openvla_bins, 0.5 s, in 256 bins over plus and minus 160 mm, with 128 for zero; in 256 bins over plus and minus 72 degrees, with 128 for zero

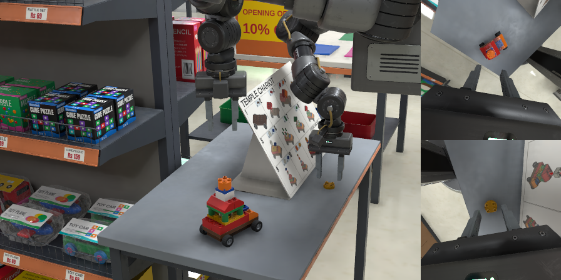R 329 95 1715, 4 92 38, -93 -10 34, 46. L 28 -34 1404, 4 92 38, 100 -2 -6, 43. Base. Camera 788, -4 -92 -38

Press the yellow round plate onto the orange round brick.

128 140 132 128 128 128 8 128 128 128 128 128 128 100 128 128 128
